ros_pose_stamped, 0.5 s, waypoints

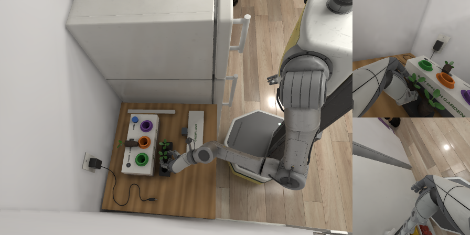R 118 -189 803, 81 51 -29, 8 -58 -81, 104, tips 9 -10 133, 25 112 135, 7 113 135, -11 113 131. L 466 491 949, 78 -17 -60, -19 -98 2, 14, tips 15 -30 134, 17 -72 135, 7 -47 72, -11 -44 64. Base. Camera 182 645 2046, 27 -30 -92, -90 -41 -13
right_pose: {position: {x: 0.1176, y: -0.1885, z: 0.8032}, orientation: {x: -0.782, y: 0.180, z: -0.422, w: 0.422}}
right_gripper: {position: 0.1037}
right_thumb: {thumb_x: 0.0088, thumb_y: -0.0100, thumb_z: 0.1331}
right_index: {index_x: 0.0249, index_y: 0.1123, index_z: 0.1349}
right_middle: {middle_x: 0.0065, middle_y: 0.1127, middle_z: 0.1353}
right_ring: {ring_x: -0.0114, ring_y: 0.1131, ring_z: 0.1313}
left_pose: {position: {x: 0.4660, y: 0.4906, z: 0.9490}, orientation: {x: 0.892, y: -0.081, z: 0.442, w: 0.054}}
left_gripper: {position: 0.0138}
left_thumb: {thumb_x: 0.0152, thumb_y: -0.0297, thumb_z: 0.1337}
left_index: {index_x: 0.0167, index_y: -0.0720, index_z: 0.1349}
left_middle: {middle_x: 0.0069, middle_y: -0.0473, middle_z: 0.0725}
left_ring: {ring_x: -0.0107, ring_y: -0.0441, ring_z: 0.0641}
base: {forward: 0.0000, left: 0.0000, turn_left: 0.000}

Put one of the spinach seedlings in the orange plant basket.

right_thumb: {thumb_x: 0.0088, thumb_y: -0.0099, thumb_z: 0.1331}
right_index: {index_x: 0.0249, index_y: 0.1122, index_z: 0.1349}
right_middle: {middle_x: 0.0065, middle_y: 0.1127, middle_z: 0.1354}
right_ring: {ring_x: -0.0114, ring_y: 0.1131, ring_z: 0.1314}
left_pose: {position: {x: 0.4821, y: 0.4873, z: 1.0376}, orientation: {x: 0.893, y: -0.051, z: 0.445, w: 0.039}}
left_gripper: {position: 0.0000}
left_thumb: {thumb_x: 0.0151, thumb_y: -0.0355, thumb_z: 0.1327}
left_index: {index_x: 0.0177, index_y: -0.0660, index_z: 0.1339}
left_middle: {middle_x: 0.0069, middle_y: -0.0483, middle_z: 0.0694}
left_ring: {ring_x: -0.0107, ring_y: -0.0452, ring_z: 0.0619}
base: {forward: -0.0001, left: 0.0000, turn_left: 0.000}
